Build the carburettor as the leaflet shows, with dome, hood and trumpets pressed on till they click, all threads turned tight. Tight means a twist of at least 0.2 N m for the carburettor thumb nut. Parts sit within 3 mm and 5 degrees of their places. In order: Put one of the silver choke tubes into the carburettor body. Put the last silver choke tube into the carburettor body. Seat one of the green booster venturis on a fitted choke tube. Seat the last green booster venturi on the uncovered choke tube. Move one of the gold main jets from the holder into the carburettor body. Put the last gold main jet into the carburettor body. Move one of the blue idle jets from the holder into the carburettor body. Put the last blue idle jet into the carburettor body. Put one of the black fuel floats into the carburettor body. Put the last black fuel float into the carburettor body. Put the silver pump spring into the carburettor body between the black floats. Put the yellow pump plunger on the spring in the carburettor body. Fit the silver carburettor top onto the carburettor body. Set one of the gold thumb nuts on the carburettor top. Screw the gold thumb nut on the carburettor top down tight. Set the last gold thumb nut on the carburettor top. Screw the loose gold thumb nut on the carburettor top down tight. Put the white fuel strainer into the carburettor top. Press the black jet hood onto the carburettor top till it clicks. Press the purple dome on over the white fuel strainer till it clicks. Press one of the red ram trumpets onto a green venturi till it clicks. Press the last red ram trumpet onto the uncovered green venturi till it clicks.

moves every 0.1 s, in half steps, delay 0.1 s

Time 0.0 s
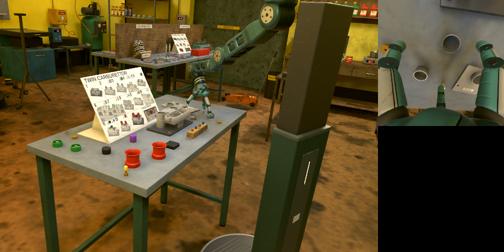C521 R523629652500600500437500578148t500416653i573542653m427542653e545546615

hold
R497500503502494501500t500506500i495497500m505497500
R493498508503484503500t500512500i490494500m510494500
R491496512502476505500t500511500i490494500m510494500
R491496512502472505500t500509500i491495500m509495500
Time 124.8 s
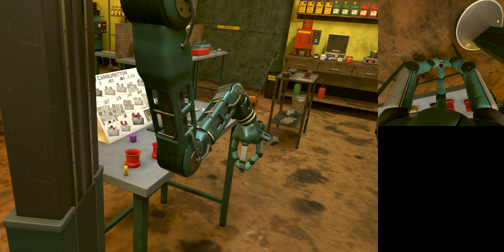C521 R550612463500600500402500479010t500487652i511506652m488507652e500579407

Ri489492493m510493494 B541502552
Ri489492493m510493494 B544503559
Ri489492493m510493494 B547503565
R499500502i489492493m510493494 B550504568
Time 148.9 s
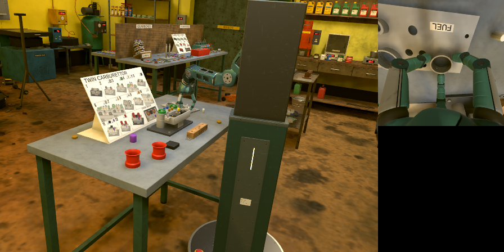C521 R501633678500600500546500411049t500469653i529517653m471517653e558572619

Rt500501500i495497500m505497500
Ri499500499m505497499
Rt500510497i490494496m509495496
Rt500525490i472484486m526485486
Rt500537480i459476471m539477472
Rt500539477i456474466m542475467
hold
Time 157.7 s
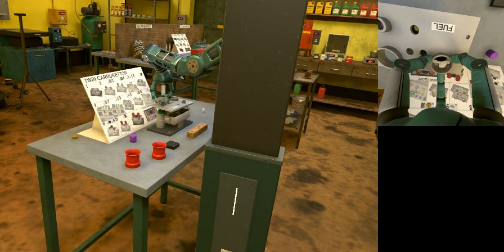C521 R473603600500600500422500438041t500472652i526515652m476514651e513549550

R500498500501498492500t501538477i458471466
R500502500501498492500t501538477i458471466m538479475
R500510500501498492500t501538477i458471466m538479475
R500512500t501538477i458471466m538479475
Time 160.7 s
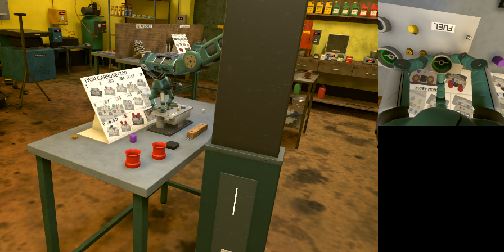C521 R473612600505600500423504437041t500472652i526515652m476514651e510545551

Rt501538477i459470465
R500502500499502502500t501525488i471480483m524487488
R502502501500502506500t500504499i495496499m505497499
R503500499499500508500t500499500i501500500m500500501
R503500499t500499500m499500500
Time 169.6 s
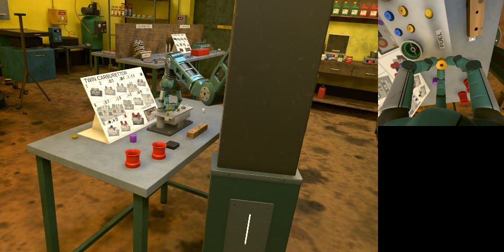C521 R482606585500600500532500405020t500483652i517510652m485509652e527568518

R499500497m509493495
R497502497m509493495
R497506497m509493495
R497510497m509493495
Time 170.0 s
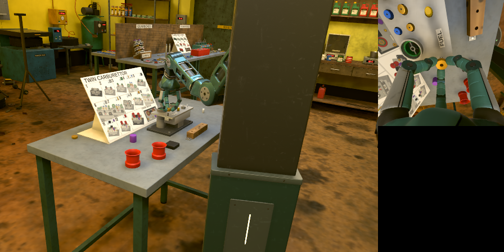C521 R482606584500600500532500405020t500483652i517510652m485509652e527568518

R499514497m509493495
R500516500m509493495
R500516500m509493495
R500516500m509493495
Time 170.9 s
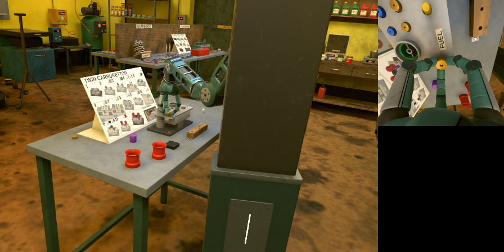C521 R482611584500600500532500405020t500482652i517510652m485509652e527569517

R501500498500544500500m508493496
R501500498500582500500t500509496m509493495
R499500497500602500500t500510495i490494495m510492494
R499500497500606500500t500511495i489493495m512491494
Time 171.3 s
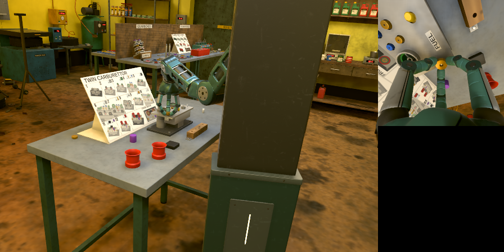C521 R482611584500600500484500401020t500482652i517510652m485509652e522566518

R499500497500608500500i488493494m512491493
R499500497498608499500t500512495m512491493
R499500497498608499500m512491493
R499500497498608499500m512491493
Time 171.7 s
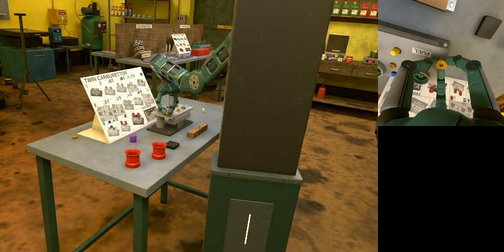C521 R482611584499600500426500433020t500482652i517510652m485508652e516560523

R497500497500608500500m512490493
R497500497498602499500m512490493
R497498497498566499500m512490493
R497498497498526499500i489493495m511490494
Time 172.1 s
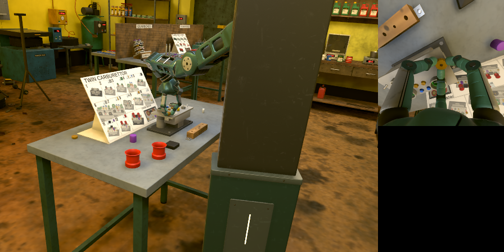C521 R482611584500600501400500501020t500482652i517510652m485509652e507542535

Rm512490493
Rm512490493
Rt500509496i492495496m509492495
R497500497t500503499i497498499m503497499
R497500497500492500500t500499500i501500500m499500500
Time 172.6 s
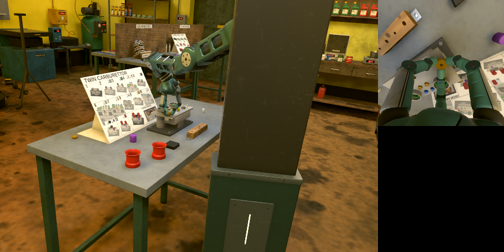C521 R482611584500600501400500503020t500482652i517510652m485509652e507541536

R497500497500460500500t500499500i501501500
R497502497499424502500t500498500i502501500m499501500
R499502497500406500500i502501500m498501500
R498500499500402500500t500498499i502501500m498501499
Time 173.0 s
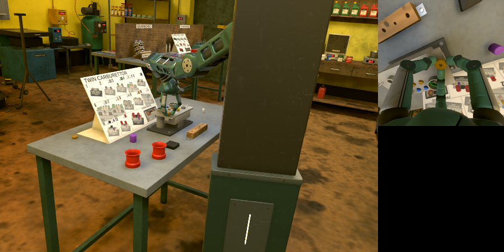C521 R482611584500600500403500477024t500479653i518510652m483510653e509548531

R500500500500404500500i500500499
R500500500500404500500
R500500500500404500500
R502500501500404500500i500500501m499501500
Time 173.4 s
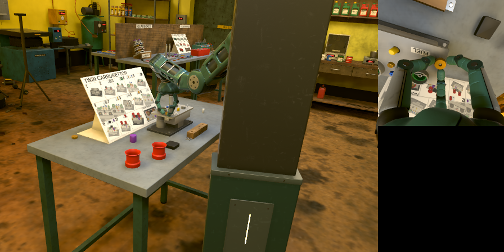C521 R481611584500600500448500415028t500477652i519511651m481511652e518563521

R503500499500404500500i501500501
R503500499502404501500
R502500501502402501500
R502502501500410500500
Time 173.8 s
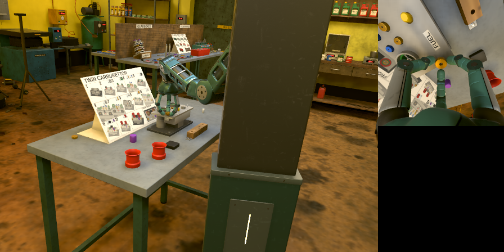C521 R481611584500600500506500400029t500477652i519511652m481511652e524568517

R502500501500442500500i501500500
hold
R500500500500496500500m499500500
hold
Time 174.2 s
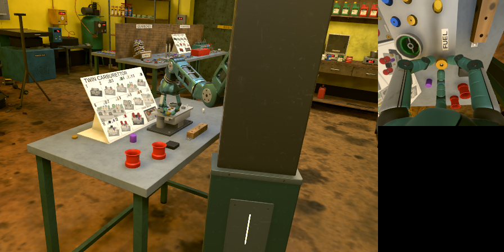C521 R482611584500600500548500412029t500477652i520512652m480511652e529569517

hold
R500500500500502500500t500502500i498499500m501499500
Rt500504500i496498500m503498500
R500500500500502500500t500504500
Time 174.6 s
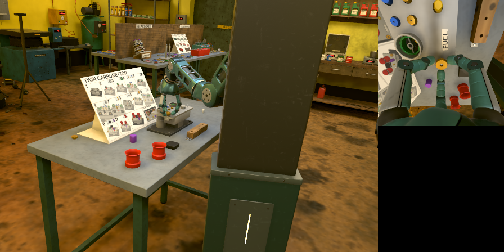C521 R482611584500600500547500412028t500478652i519511652m480511652e528569517

R500500500500510500500t500504500i501500500m503498500
R501500498500548500500t500503500m503498500
R499500497500590500500t500501500i498499499m501500500
R500502500500612500500t500504498i493496498m504498498
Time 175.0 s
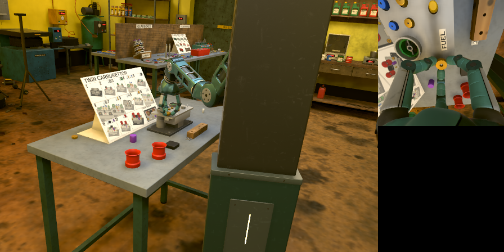C521 R482611584500600500526500403024t500481653i519511652m484509652e526568517

R500502500500616500500t500508496i489493495m508495496
R501500498500616500500t500510495i487493494m510494494
R501500498500616500500t500511495i487492494m510494495
R501500498500616500500
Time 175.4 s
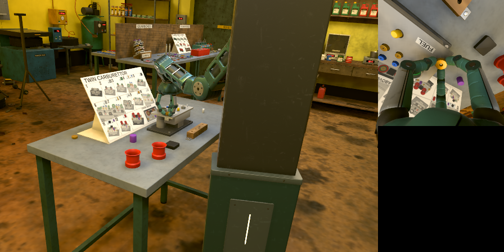C521 R482611584500600500455500411021t500481652i517510652m485508651e519563520

R499498497498616499500
R499498497498614499500
R499500497498606499500
R499498496500570500500
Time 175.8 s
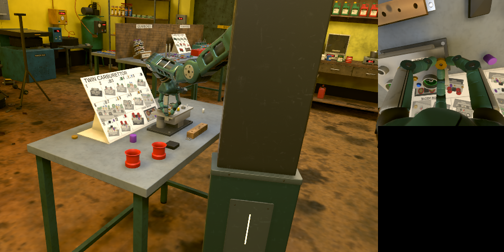C521 R482611584500600501404500473020t500481652i517510652m486508651e510549531

R499498496499530502500
hold
Ri488492493m509493494
Rt500509496i490494495m508494496
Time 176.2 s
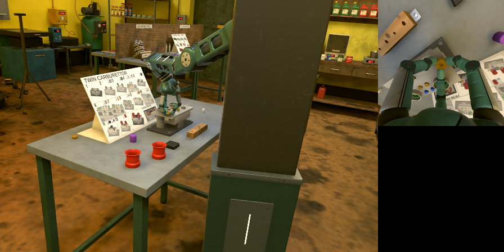C521 R482611584500600501400500505020t500481652i517510652m485509651e507541536

Rt500503499i496498499m503498499
R497500497499492502500t500499500i501500500m500500501
R497500497499462502500t500499500i501501500m499500500
R497500497499426502500t500498499i502501499m499501499
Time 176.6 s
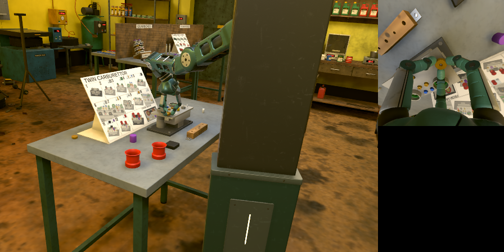C521 R482611584500600500400500500023t500479653i517510653m484509652e507542536

R499500497500406500500i502501500m498501499
R500500500500402500500t500499499
R500500500500402500500t500499500
R500500500502402501500
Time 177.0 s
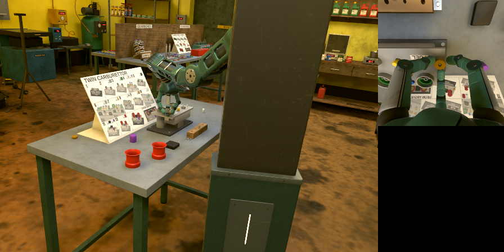C521 R482611584500600499420500439027t500477652i519511652m482510651e512555527

R500502500502402501500
R502502501500404500500
R502500501500404500500
R503500499500404500500m499501500
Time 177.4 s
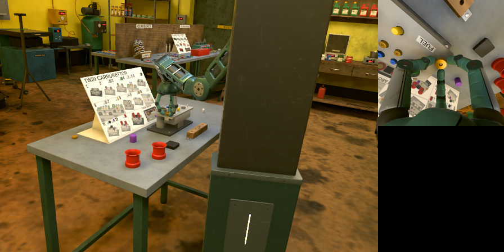C521 R481611584500600500487500401028t500477652i519511652m482510651e522566518

R503500499500404500500i501501500m498501501
R502500501500408500500
R501500503502438501500
hold
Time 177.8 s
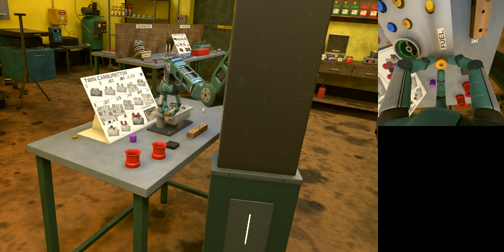C521 R482611584500600500546500411030t500477652i520512652m480511652e528569517

hold
R500500500500500500500
hold
hold
hold
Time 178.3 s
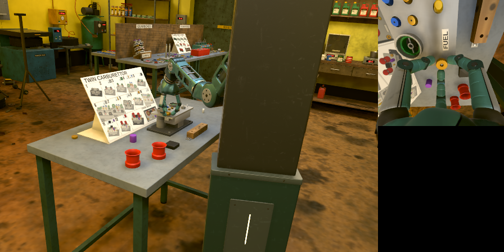C521 R482611584500600501547501412030t500477652i520512652m480511652e529570517

hold
R501500498
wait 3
Rt500504500i496498500m504498500
R500500500500502500500
Rt500504500i496498500m504498500
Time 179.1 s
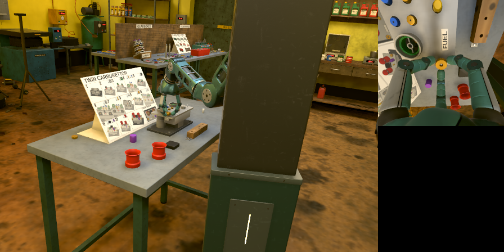C521 R482611584500600501547501412026t500479652i519511652m482511653e529570517

R501500498500510500500t500504500i500500499m503498500
R501500498498548499500t500502499i495497498m504498498
R501502498498590499500t500504498i493496497m506497497
R500502500500610500500t500506497i492496497m506497497
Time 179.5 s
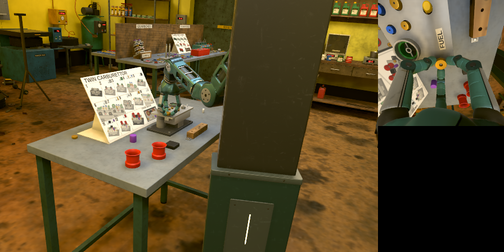C521 R482611584500600500526500403022t500480653i517510652m485509652e527569517

R498500499502616501500t500507497i493496497m507496497
R498500499500616500500t500508496i492495496m508495496
R500500500500616500500t500509496i491494495m509494495
R501500498500616500500t500510495i489493494m510494494
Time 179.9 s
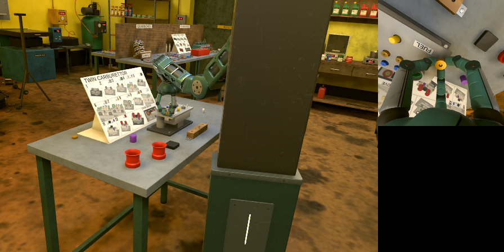C521 R482612584500600500446500416020t500480652i516509652m485509652e519563520

R499498497500616500500m511493494
R499498497498616499500t500510495
R501498498498608499500i490493495m511493494
R501498498500570500500i490493495m511493494
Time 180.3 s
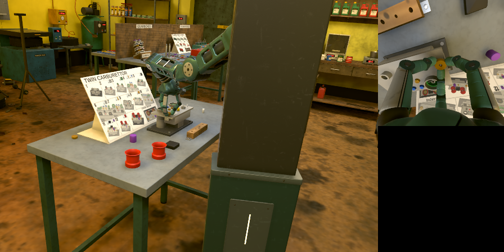C521 R482612584500600500401500483020t500481652i516509651m485509652e510550530

hold
hold
hold
Rt500505498i495496498m505496497
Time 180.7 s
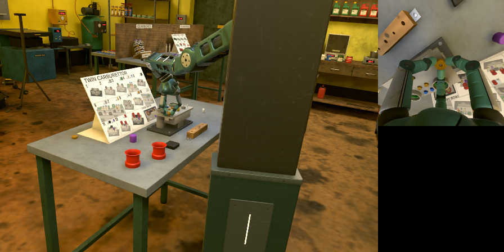C521 R482612584500600501400500504020t500481651i516509651m485509652e507542535

R499498497498492499500t500499500i500500501m501500500
R499498497498460499500i501500500m499500500
R499500497499424502500t500499500i501501500m499501500
R501500496501406503500t500499499i502501499
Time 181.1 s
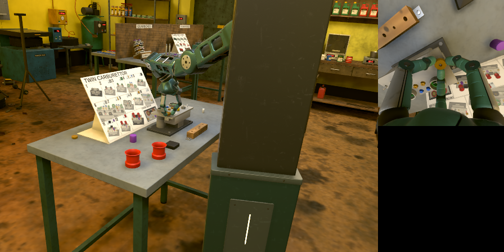C521 R482611584500600500401500486023t500479652i517510652m483510652e508544534

R501500498502402501500
R500500500501402498500
R500500500501404498500
R500500500500404500500t500501500
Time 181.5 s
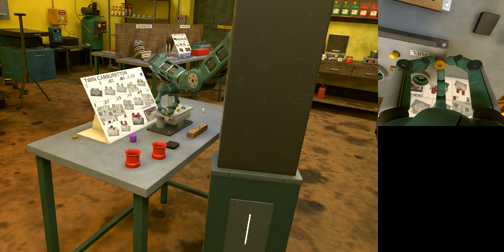C521 R482611584500600500434500425026t500477651i518511651m483510652e514558524

R502502501500404500500
R502500501500402500500
R503500499500402500500
R502500501500404500500
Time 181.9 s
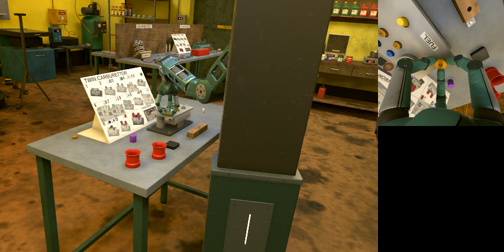C521 R482611584500600500498500400026t500478651i519511651m483510652e523566518

R502500501500410500500
R502500501502442501500
Rt500501500
Rm498501500
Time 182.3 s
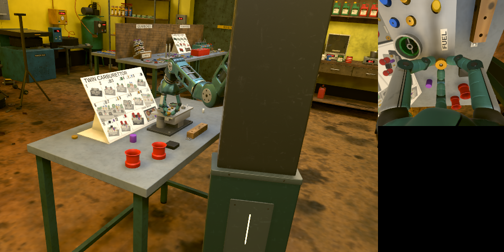C521 R482611584500600501547501412026t500478651i519511651m483510652e528570517

Rt500499501i501500501m497502500
Rt500500501i500500501m502499500
Rt500503501i497499501
R500500500498502499500t500504500i496498500
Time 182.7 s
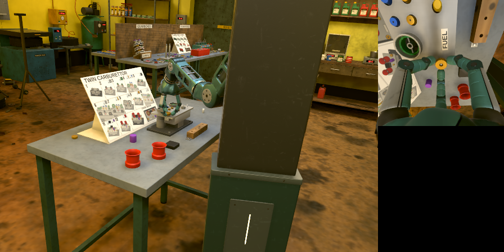C521 R482611584500600501547501412025t500479652i519511652m483510652e529570517

Rt500505500i496498500m503498500
R500500500500510500500t500502499i497498498m503498499
R501502498500548500500t500506497i491495495m508495496
R499502497500590500500t500509495i488493493m511494493
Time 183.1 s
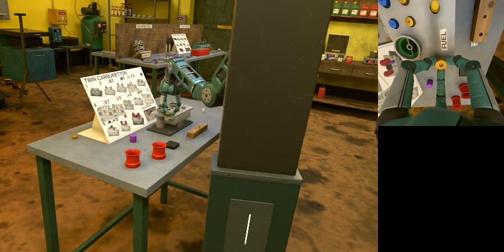C521 R482611584500600500541500409022t500480653i517510652m484509652e528569517

R498500499500612500500t500508496i491495495m509495495
R500500500500616500500t500509496i490494495m509495495
R500498500500616500500t500510496i489494495m510494495
R499498497500616500500i488493494m511493494
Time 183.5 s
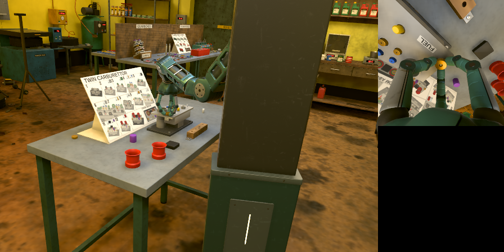C521 R482612584499600500465500406020t500481652i516509652m485509651e521565519

R499498497501616498500
R499498497500616500500t500510495i489493494
R499498497498616499500
R499498497498608499500
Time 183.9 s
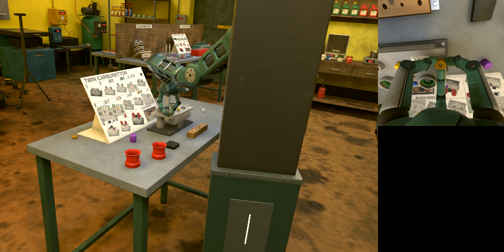C521 R482612584499600501407500463020t500481652i516509651m485509651e512554527

R501498498498570499500
R499498497500528500500
hold
R499498496t500508497i491494496m509494495
